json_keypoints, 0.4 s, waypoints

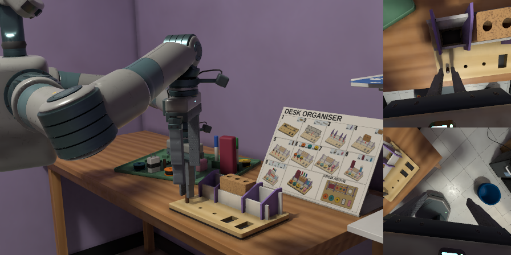R 349 -481 971, 0 0 -100, -63 -78 0, 128. L 508 -103 773, 0 0 -100, 26 -97 0, 24. Base. Camera -55 -1407 1269, 40 89 -20, 91 -42 -4
{"right": {"points": [348.4, -481.1, 1091.4, 395.3, -423.5, 971.5, 302.4, -538.8, 971.3]}, "left": {"points": [507.6, -102.4, 893.4, 513.3, -124.1, 773.4, 502.0, -81.2, 773.3]}, "base": [0.0, 0.0, 0.000]}

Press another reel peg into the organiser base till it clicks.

{"right": {"points": [348.3, -480.9, 1091.4, 395.2, -423.3, 971.6, 302.3, -538.6, 971.3]}, "left": {"points": [560.9, 4.7, 1003.0, 566.6, -17.0, 883.0, 555.2, 25.9, 882.9]}, "base": [0.2, -0.2, 0.000]}
